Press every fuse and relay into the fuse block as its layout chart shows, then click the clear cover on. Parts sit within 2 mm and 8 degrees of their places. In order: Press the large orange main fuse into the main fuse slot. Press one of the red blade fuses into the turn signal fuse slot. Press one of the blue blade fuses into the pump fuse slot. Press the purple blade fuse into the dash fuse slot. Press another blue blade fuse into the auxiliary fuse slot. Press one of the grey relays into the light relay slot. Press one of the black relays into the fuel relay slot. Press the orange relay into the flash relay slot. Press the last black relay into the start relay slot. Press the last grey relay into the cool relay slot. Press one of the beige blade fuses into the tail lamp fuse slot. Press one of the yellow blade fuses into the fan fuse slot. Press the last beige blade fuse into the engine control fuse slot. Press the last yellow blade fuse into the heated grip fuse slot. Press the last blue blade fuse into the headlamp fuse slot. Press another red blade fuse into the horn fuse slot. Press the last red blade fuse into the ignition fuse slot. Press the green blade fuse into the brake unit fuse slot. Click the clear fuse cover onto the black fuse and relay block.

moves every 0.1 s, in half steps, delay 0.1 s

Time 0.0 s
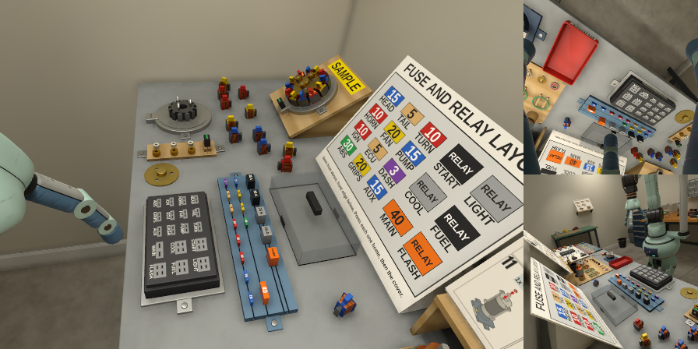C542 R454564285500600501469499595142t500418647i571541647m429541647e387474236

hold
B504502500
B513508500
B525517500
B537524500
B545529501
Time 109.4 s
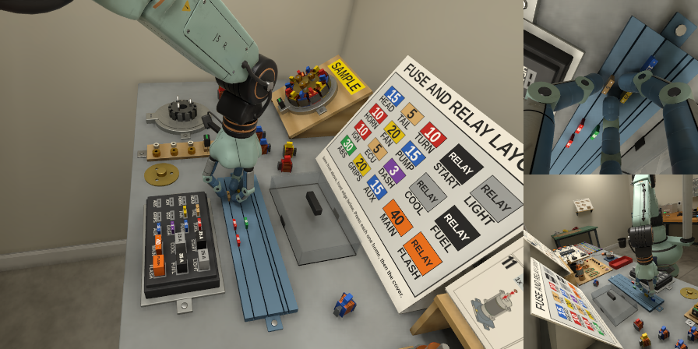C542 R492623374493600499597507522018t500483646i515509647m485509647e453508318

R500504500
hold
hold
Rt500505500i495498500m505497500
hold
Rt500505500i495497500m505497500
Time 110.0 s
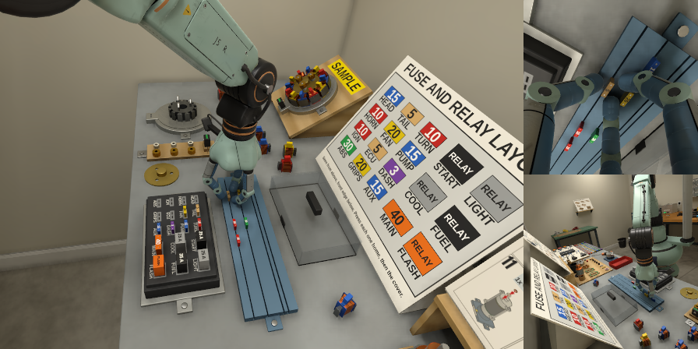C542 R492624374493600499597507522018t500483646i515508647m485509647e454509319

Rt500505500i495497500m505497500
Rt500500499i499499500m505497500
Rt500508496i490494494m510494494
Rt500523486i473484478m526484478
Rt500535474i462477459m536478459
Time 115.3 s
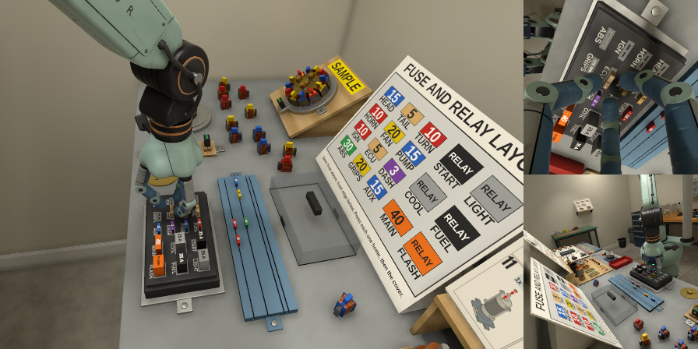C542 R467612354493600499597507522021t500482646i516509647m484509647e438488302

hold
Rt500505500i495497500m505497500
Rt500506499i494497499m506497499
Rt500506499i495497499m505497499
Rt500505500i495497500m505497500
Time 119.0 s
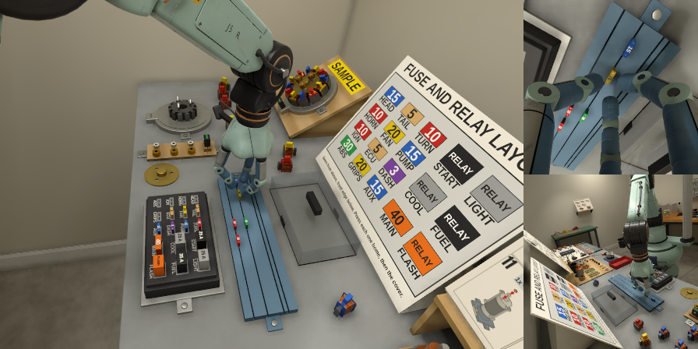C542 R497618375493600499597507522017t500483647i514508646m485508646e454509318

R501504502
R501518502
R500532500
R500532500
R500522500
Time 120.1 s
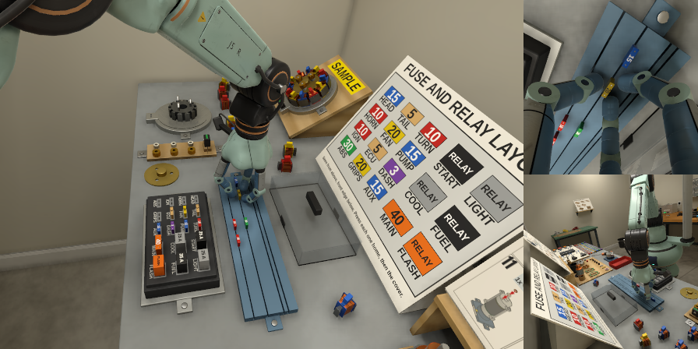C542 R497624375493600499597507522017t500483647i514508646m485508646e456512319

Rt500505500i496498500m504498500
Rt500501500i496497500m504498500
Rt500508496i491494495m509494495
Rt500523485i474484478m526484478
Rt500535472i463478459m537478459
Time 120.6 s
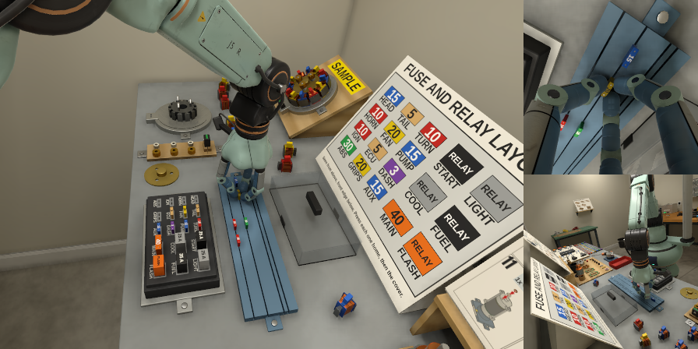C542 R497624375493600499597507522006t500488647i509506647m491506647e456512319

R500498500t500537469i464477456m536477456
R500484500t500536470i464478458m536478458
R495466496t500535471
R472460482
R447464467
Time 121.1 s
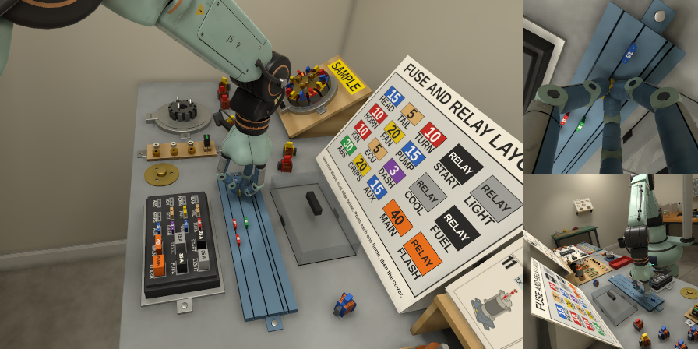C542 R497620375493600499597507522000t500491645i505505643m495505643e455510318

R428464455
R419466449
R415472446
R417478445
R419490449
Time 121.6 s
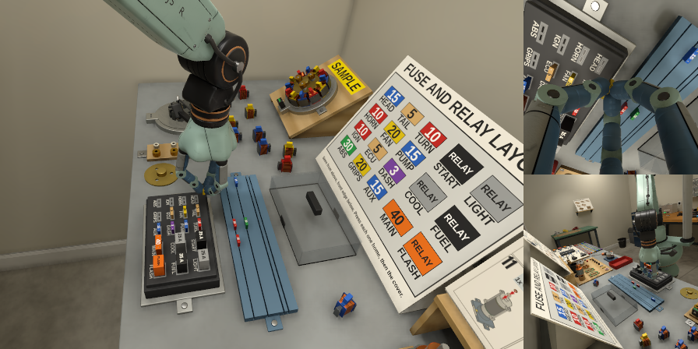C542 R480612365494600500597506522000t500491645i505505643m495505643e443494307

R428504455
R451520469
R472528482
R489522493
hold
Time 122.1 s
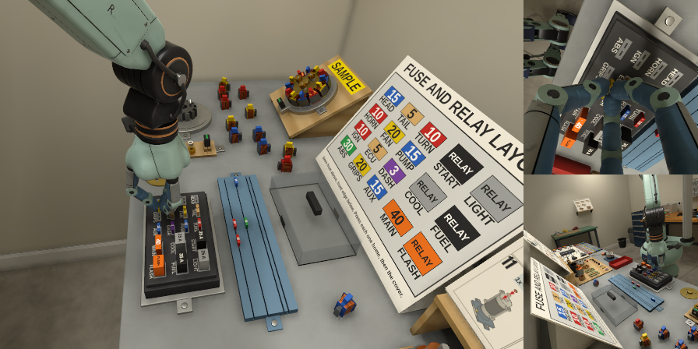C542 R462613353494600499597506522000t500491645i505505643m495505643e436487301

hold
hold
R501504502
R501510502
R501514502
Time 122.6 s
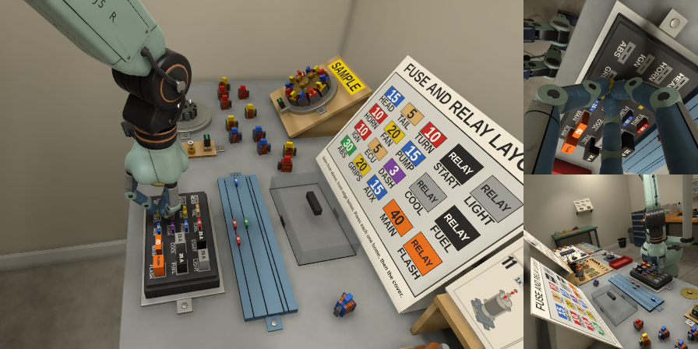C542 R462615353493600499597507522000t500491645i505505643m495505643e437488302

R500516500
R498518501
R500522500t500534472
R500526500
R500528500
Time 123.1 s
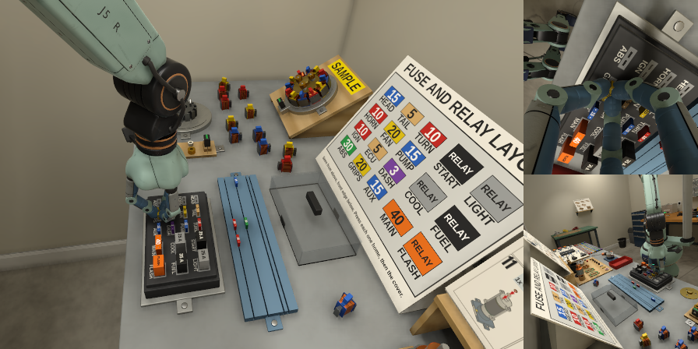C542 R461618353493600499597507522000t500492644i504505643m495505643e438489304

R503526501
hold
hold
R503516501t500518489i479486483m521486483
R503506501t500501500i499500500m501500500
R503504501t500498500i501501500m499501500
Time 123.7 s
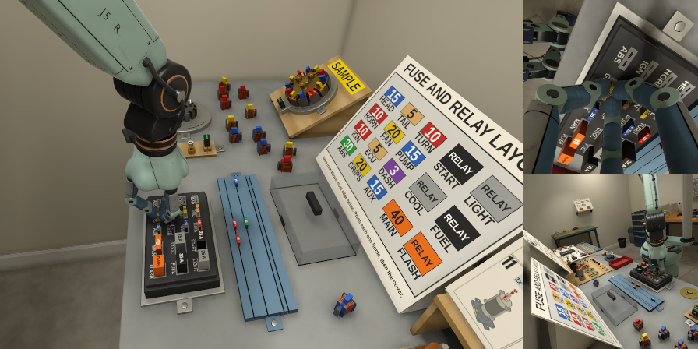C542 R462618353493600499597507522000t500491644i505505643m495505643e438489304

R500504500t500497500i503502500m497502500
R500504500t500498499
R500502500
R500500500
R500498500
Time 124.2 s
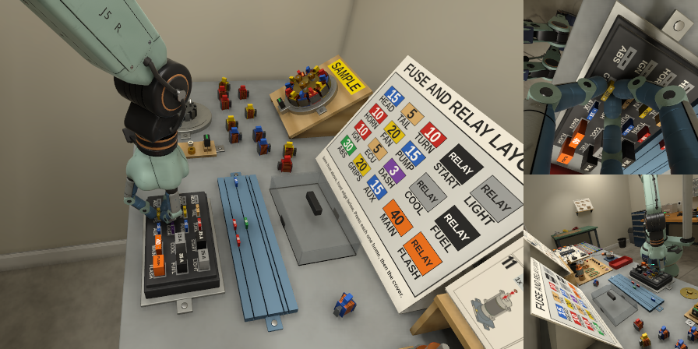C542 R462618353493600499597507522006t500487644i507507643m493507643e438489304

R500488500
R500476500
R500474500
R500478500t500499501i503501501m498501501
R500486500t500497502i505501502m495501502
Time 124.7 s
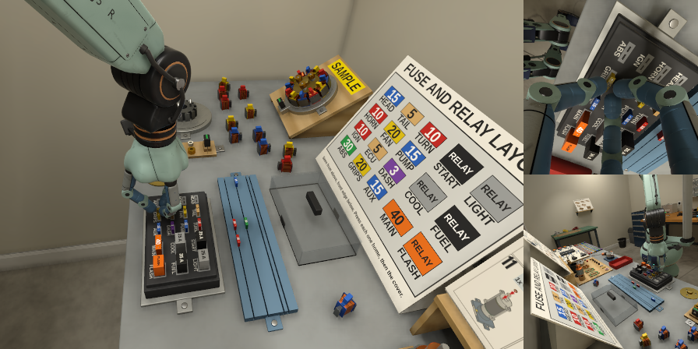C542 R462613353493600499597507522007t500487644i508507644m492507643e436487302

Rt500496502i506502503m494501503
Ri505501502m495501502
Rt500498501m497501501
R500502500t500504501i497497501m503498501
hold
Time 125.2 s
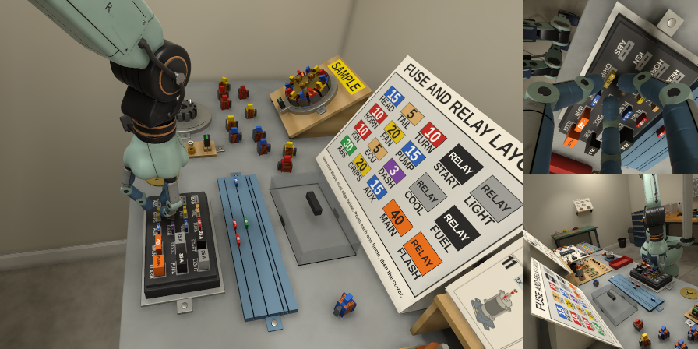C542 R462612353493600499597507522017t500483646i514509646m486509646e436487301

R500504500t500505500
R500504500t500506500i495497500m505497500
R500504500t500506500i495497500m505497500
Rt500506500i495497500m505497500
R500502500t500505499i495497499m505497499
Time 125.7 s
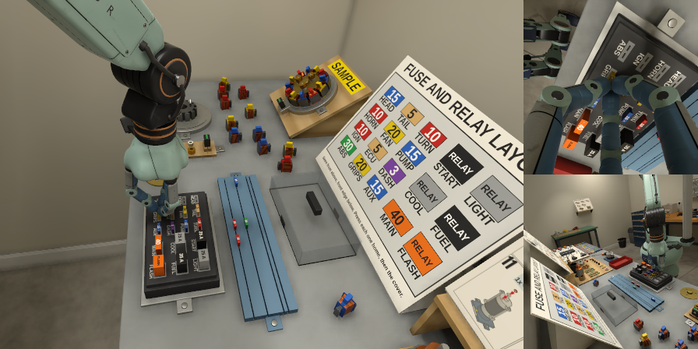C542 R462613353493600499597507522002t500492647i508505647m492505647e436487301

R500504500t500511494i486492491m514492491
Rt500507497i491495495m508495495
R500508500t500505498i494496497m506496497
R500514500
R497520499i494497497
